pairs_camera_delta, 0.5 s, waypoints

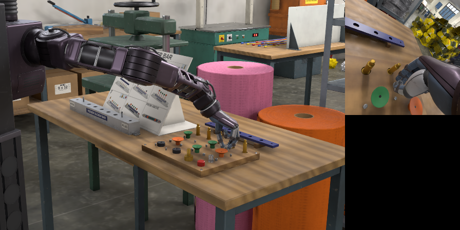R 168 91 1560, 0 96 27, 100 1 -2, 8, tips 13 27 105, 20 48 106, 5 48 106, -8 33 52, -18 33 47. Base. Camera 550, 0 -96 -27

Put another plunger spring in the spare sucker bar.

position x=-9 y=-28 z=+5 rotation rx=+0.3 ry=-0.3 rz=+0.0 grip=-8 thumb thumb_x=+0 thumb_y=+7 thumb_z=-2 index index_x=-1 index_y=-4 index_z=-2 middle middle_x=-1 middle_y=-4 middle_z=-2 ring ring_x=+0 ring_y=+0 ring_z=-1 little little_x=+0 little_y=+1 little_z=-2 | base forward=+0 left=+0 turn_left=+0.0
